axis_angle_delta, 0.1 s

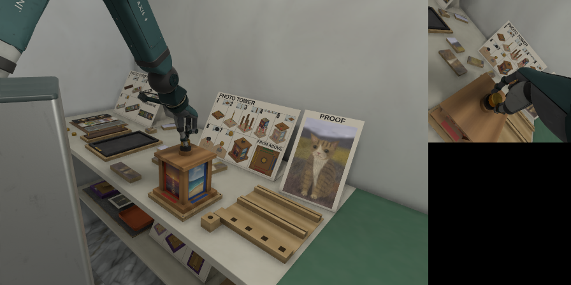R 311 -428 209, -2 1 -100, 50 -87 -1, 6, tips 2 31 125, 27 60 126, 7 44 70. Base. Camera -406 -129 535, 80 -45 -39, -47 -88 5

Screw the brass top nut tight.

position: 0.0 0.0 0.0; rotation: 0.90 0.32 0.31 0.1; gripper: 0.0; thumb: 1.2 0.8 -0.3; index: -0.7 -0.8 -0.4; middle: 0.0 0.0 -0.1
base: 0.0 0.0 0.0
